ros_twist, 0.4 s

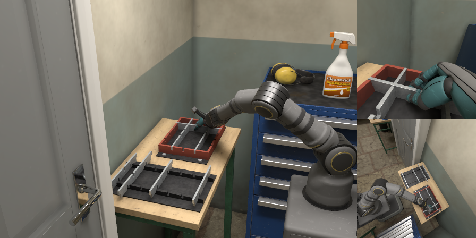R 571 -268 25, 66 -11 -74, -11 -99 6, 1, tips 12 32 104, 20 45 106, 5 46 105. Base. Camera 173 1078 731, 30 -85 -43, -95 -32 -2

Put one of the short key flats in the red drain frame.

twist: {linear: {x: 0.005, y: 0.012, z: 0.069}, angular: {x: 0.00, y: 0.00, z: 0.04}}
gripper: {position: 0.008}
thumb: {thumb_x: -0.002, thumb_y: -0.028, thumb_z: 0.007}
index: {index_x: 0.001, index_y: 0.023, index_z: 0.005}
middle: {middle_x: 0.000, middle_y: 0.021, middle_z: 0.006}
cmd_vel: {linear: {x: 0.000, y: 0.000}, angular: {z: 0.000}}
